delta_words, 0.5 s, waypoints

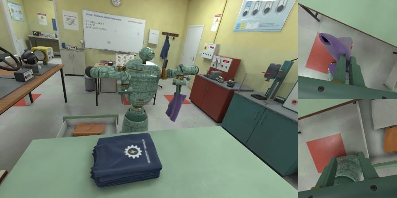R -127 496 976, 12 99 -10, -97 9 -24, 45. L 306 399 1061, 5 97 -25, -91 -7 -42, 8. Base. Camera 1459, 5 41 91, 99 -13 0

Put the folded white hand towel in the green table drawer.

R left 1 near 1 tipaway 0 L near 1 tipaway 0 close 3 B496534509
